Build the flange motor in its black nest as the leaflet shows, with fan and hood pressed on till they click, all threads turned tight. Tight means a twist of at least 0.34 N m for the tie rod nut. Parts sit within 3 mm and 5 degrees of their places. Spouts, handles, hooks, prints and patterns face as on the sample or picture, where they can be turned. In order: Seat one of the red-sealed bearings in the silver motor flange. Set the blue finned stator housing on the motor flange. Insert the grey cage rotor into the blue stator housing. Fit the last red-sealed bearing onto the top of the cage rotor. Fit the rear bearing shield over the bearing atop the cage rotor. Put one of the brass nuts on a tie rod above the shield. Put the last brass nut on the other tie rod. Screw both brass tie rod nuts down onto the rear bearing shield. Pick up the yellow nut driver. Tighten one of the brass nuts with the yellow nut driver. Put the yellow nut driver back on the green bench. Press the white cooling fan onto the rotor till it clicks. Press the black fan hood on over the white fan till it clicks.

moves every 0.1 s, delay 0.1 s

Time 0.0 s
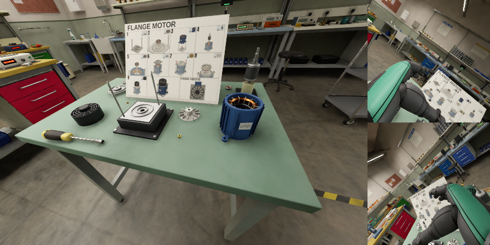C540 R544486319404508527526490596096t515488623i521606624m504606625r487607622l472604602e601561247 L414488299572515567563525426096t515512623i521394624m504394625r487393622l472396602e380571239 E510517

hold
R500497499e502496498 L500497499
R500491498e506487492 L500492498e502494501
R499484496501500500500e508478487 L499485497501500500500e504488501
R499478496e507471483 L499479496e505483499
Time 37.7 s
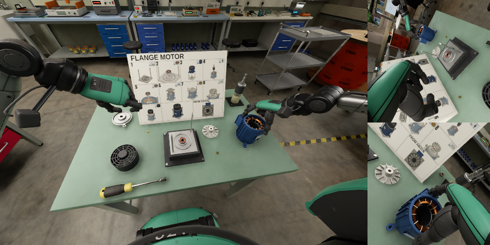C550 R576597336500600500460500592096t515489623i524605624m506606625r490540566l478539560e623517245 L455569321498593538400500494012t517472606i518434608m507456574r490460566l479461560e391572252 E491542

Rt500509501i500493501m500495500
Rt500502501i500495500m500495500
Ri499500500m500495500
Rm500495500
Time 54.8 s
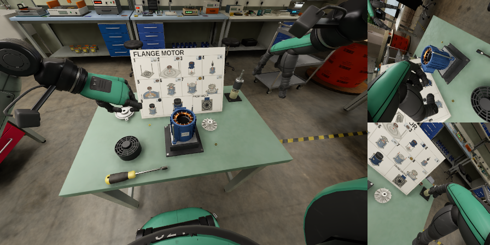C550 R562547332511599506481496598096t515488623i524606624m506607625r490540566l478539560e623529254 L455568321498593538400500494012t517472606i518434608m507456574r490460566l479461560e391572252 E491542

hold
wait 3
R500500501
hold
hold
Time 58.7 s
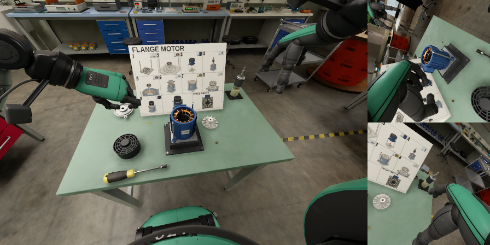C551 R562544332498600501511500599096t515488623i524606624m506607625r490540566l478539560e622528257 L455566319498593538400500494012t517472606i518434608m507456574r490460566l479461560e390570252 E491542

Re499507504 Le503496494
Re499507504 Le503496494
Re499507504 Le503496494
Re499507504 Le503496494
Re499507504 Le503496494
Re499506503 Le503496494
Re499505502 Le503496494
Re499505502 Le503496494
Re499505502 Le503496494
Re499505502 Le503496494
Re499505502 Le503496494
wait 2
R505500505t500504501i500495501m500495500
R511500513t500510501i500490501m500489500
R517502524t500511501i500488501m500487500
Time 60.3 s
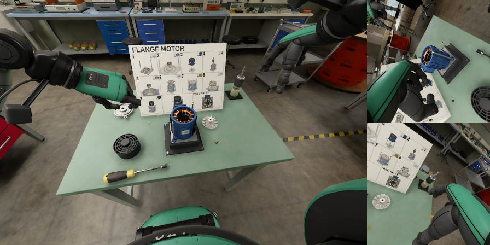C551 R563544333498600501511499599096t515490624i523602626m506604625r490540566l478539560e622528257 L455566320498593538400500494012t517472606i518434608m507456574r490460566l479461560e390570253 E491542

R520504535t500513500i500492499m500488500
R519508543t500511500i500491499m500489500e495492513 Le500500500
R516511548t500505500i500497500m500495500e492487517
R514512552t500504500i500495500m500495500e489483520
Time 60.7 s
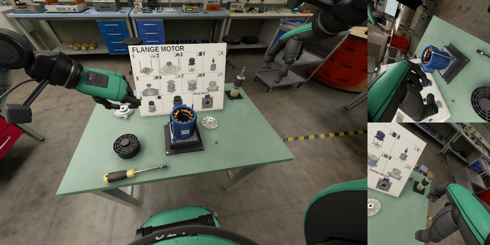C551 R571547348498600500510500599068t515505624i523589625m506588625r490540566l478539560e620525262 L455566320498593538400500494012t517472606i518434608m507456574r490460566l479461560e390570253 E491542

R512515552t500505500i500498500m500499500e487482523
R511514551t501516499i500493500m500494499r500500498l501500498e484482526
R511514552t500501500i500499500m500499500r500500501l501500500e481483528
R510514552i500499500r500500501e478485529
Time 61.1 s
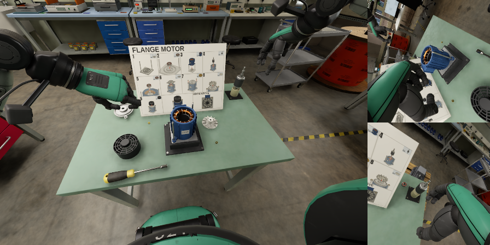C551 R576553370498600500510500599054t515515624i523584625m506584625r490540565l479539559e614518273 L455566320498593538400500494012t517472606i518434608m507456574r490460566l479461560e390570253 E491542

R509516551r500500501l500500501e473485532
R507518550e469488533
R504518549e465494535
R501520546e462502535
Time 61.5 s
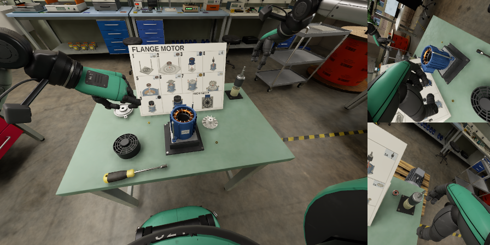C551 R580560392498600500510501599061t515509624i523585625m506585625r490540566l479539560e601513288 L455565319498593538400500494012t517472606i518434608m507456574r490460566l479461560e390570253 E491542

R498520542e462511533
R497518531
R496513520
R498506510
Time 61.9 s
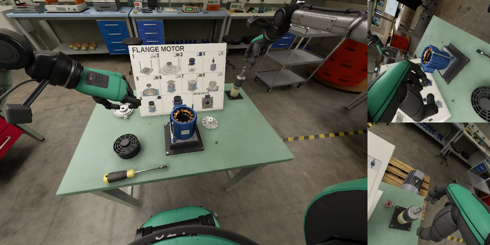C551 R580568407498600500510500599061t515509624i523585625m506585625r490540566l479539560e587518299 L455566319498593538400500494012t517472606i518434608m507456574r490460566l479461560e390570252 E491542

R499501503
hold
hold
hold
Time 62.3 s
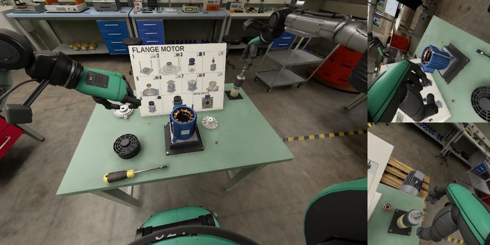C551 R579569409498600501511500599061t515509624i523585625m506585625r490540566l479539560e586518300 L455566320498593538400500494012t517472606i518434608m507456574r490460566l479461560e390570253 E491542

hold
hold
R499499501
hold
hold
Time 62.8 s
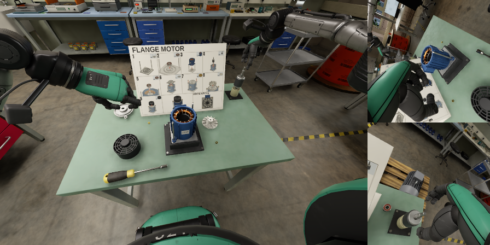C551 R579569409498600501511500599061t515509624i523585625m506585625r490540566l479539560e585518300 L455566320498593538400500494012t517472606i518434608m507456574r490460566l479461560e390570253 E491542

hold
R501506500
R502512501
R503518502
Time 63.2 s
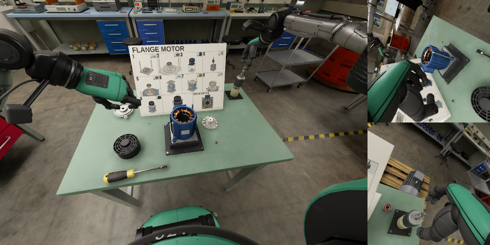C551 R580571409498600501511499599061t515509624i523585625m506585625r490540566l479539560e585520300 L455566320498593538400500494012t517472606i518434608m507456574r490460566l479461560e390571253 E491542

R502520503
R502518502
R501515501e494498502
R501514499e496498502
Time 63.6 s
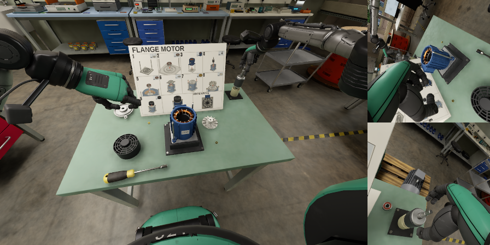C551 R580579410498600501510500599061t515509624i523585625m506585625r490540566l479539560e583521302 L455566320498593538400500494012t517472606i518434608m507456574r490460566l479461560e390570253 E491542

R500513500e496500501
R500515500e496502501
R500515500e494500501
R500513499e495499502
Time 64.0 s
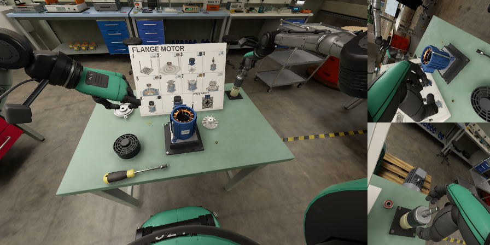C551 R580585410498600501511500599061t515509624i523585625m506585625r490540566l479539560e582521302 L455566320498593538400500494012t517472606i518434608m507456574r490460566l479461560e390570253 E491542

R500510500e495501502
R500507500
hold
hold
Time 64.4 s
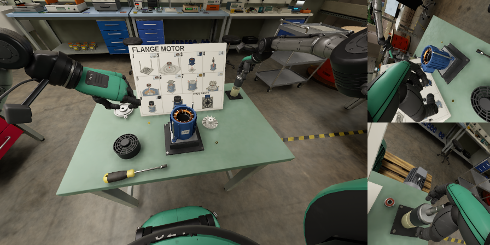C551 R580588410498600501510500599061t515509624i523585625m506585625r490540566l479539560e580521303 L455566319498593538400500494012t517472606i518434608m507456574r490460566l479461560e390570253 E491542

Rt500503500i500497500m500497500
Rt500505500i500495500m500495500
Rt500505500
Rt500505500i500495500m500495500
Rt500504500i500495500m500495500
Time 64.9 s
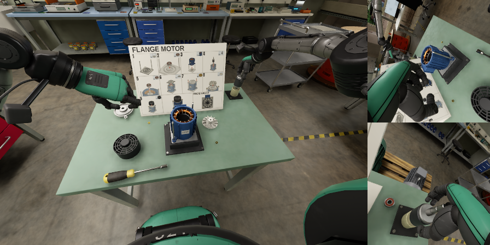C551 R580588410498600501511500599051t515514624i523580625m506580625r490540566l479539560e580521303 L455566319498593538400500494012t517472606i518434608m507456574r490460566l479461560e390570253 E491542

Rt500504500i500495500m500495500
Rt500504500i500495500m500495500
Rt500504500i500495500m500495500
Rt500499500i500499500m501500500
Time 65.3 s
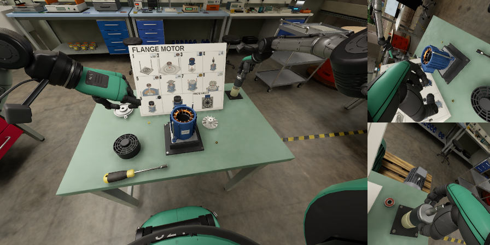C551 R580588410498600501511500599043t515517625i523575626m506575625r490540566l479539560e580521303 L455566319498593538400500494012t517472606i518434608m507456574r490460566l479461560e390570253 E491542

Rt501512498i500495499m500495499r500500499l500500499
Rt502526494i499489498m499490497r500500497l500500497
Rt503535490i498484496m499484495l501500497
Rt503533490i498484496r500500497
Rt503534489i498481495m500482494r500500497l501501497
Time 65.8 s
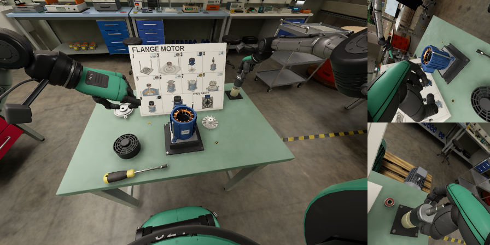C551 R580588410498600501510500599039t515520624i524574625m506574625r490540563l479539557e580521303 L455566319498593538400500494012t517472606i518434608m507456574r490460566l479461560e390570253 E491542

hold
Rr500500497
Rr500500497l500500498
R500498500
R500492500r500501497l500500498
